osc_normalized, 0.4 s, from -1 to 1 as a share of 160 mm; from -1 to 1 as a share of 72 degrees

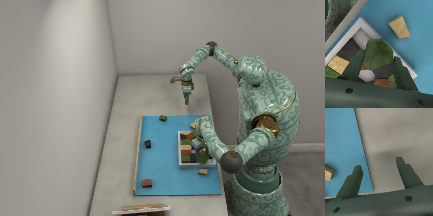R 447 -252 105, 0 0 -100, 8 -100 0, 61. L 380 206 83, 0 1 -100, 84 54 0, 51. Base. Camera 518 1443 1379, 4 -78 -62, -100 -2 -4

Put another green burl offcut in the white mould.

[0.000, 0.000, 0.000, 0.000, 0.000, 0.000, -0.11, 0.105, -0.290, -0.004, -0.001, 0.001, -0.554, 0.15, 0.000, 0.000, 0.000]
